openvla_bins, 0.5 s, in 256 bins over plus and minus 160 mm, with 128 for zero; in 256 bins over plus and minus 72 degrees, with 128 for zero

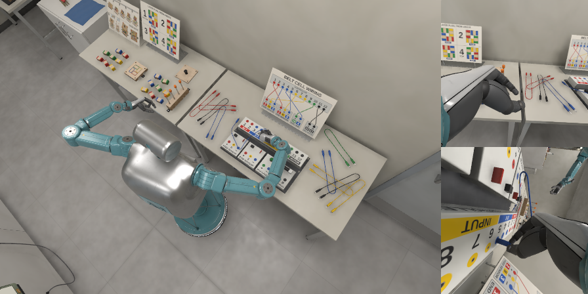R 291 -100 1617, 19 -55 81, -98 -9 17, 0, tips 14 38 124, 16 56 125, 6 44 65. L -430 -242 1621, 75 45 47, -32 88 -33, 9, tips 15 -29 125, 15 -64 126, 6 -44 75. Base. Camera 2387, -13 -39 -91

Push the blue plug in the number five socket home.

124 126 101 128 128 128 30 128 120 129 127 136 129 128 128 131 128 128 128 128 128 128 25 128 128 128 128 128 128 128 128 128 128 128 128
